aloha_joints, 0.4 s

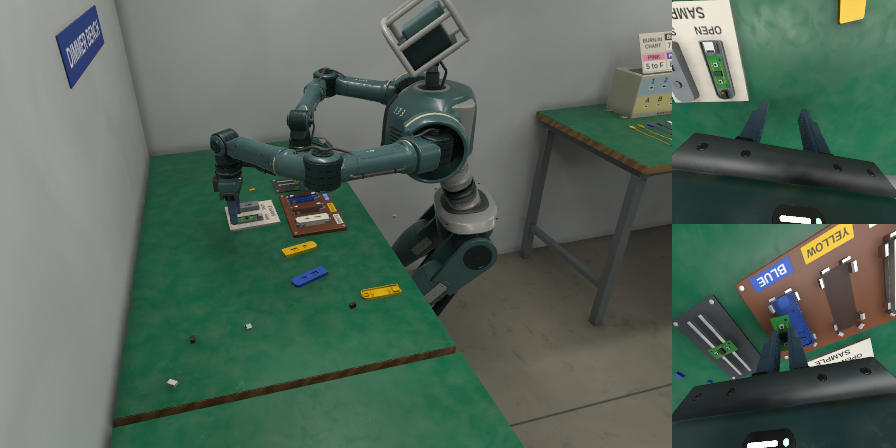R joints 96 22 -98 103 -86 83 -101, 412 -36 862, 1 -1 -100, -4 100 -1, 12. L joints 94 33 -92 70 -87 91 -139, 573 222 893, 0 0 -100, -8 100 0, 43. Torso joints 302. Base. Camera 248 1426 1560, 4 -86 -50, -100 -3 -2
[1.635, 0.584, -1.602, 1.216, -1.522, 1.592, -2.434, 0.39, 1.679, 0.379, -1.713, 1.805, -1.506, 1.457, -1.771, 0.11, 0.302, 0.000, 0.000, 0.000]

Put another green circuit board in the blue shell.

[1.635, 0.585, -1.602, 1.216, -1.522, 1.591, -2.435, 0.39, 1.641, 0.327, -1.720, 1.762, -1.535, 1.435, -1.998, 0.06, 0.302, 0.000, 0.000, 0.000]
